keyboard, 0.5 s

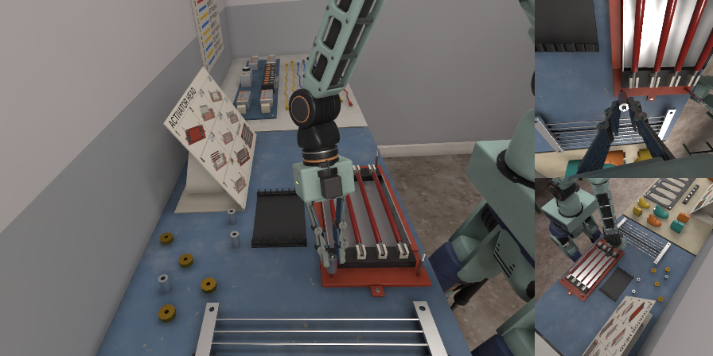R 85 489 431, 8 94 -34, 98 0 22, 18. Base. Camera 564, -5 57 82, 100 8 0

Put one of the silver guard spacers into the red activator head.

> f18 x8
